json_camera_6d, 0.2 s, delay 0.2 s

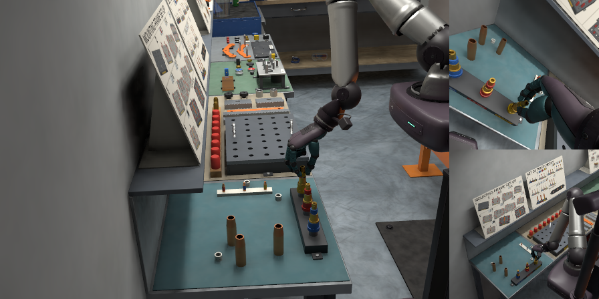R 215 59 1303, 5 90 42, -100 7 -2, 9, tips 15 33 125, 24 57 124, 6 59 125, -10 41 57, -22 42 52. Base. Camera 753, -6 -89 -45
{"arm": {"position": [0.215, 0.059, 1.303], "rotation": [0.045, 0.421, -0.906, -0.998, 0.067, -0.018], "gripper": 0.009, "thumb": [0.015, 0.033, 0.125], "index": [0.024, 0.057, 0.124], "middle": [0.006, 0.059, 0.125], "ring": [-0.010, 0.041, 0.057], "little": [-0.022, 0.042, 0.052]}, "base": [0.000, 0.000, 0.000]}

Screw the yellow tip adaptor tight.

{"arm": {"position": [0.217, 0.060, 1.304], "rotation": [-0.811, 0.299, -0.503, -0.583, -0.332, 0.742], "gripper": 0.000, "thumb": [0.017, 0.052, 0.119], "index": [0.023, 0.053, 0.123], "middle": [0.006, 0.050, 0.121], "ring": [-0.010, 0.042, 0.057], "little": [-0.021, 0.041, 0.052]}, "base": [0.000, 0.000, 0.000]}
